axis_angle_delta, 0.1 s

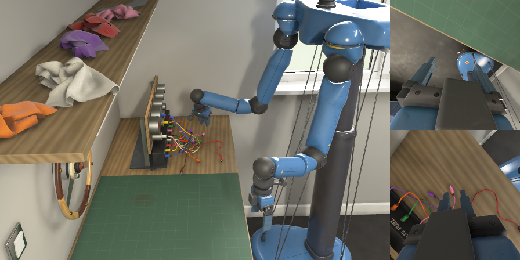R 406 -475 948, -26 -33 -91, -68 73 -6, 27. L 440 386 982, 0 0 -100, 0 -100 0, 94. Base. Camera 926 1392 1958, -21 -85 -48, -97 26 -3

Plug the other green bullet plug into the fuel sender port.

right position: 0.4 3.2 2.8; rotation: 0.20 -0.93 -0.32 8.7
left position: 0.0 0.0 0.0; rotation: -0.45 -0.89 -0.01 0.1
base: 0.0 0.0 0.0
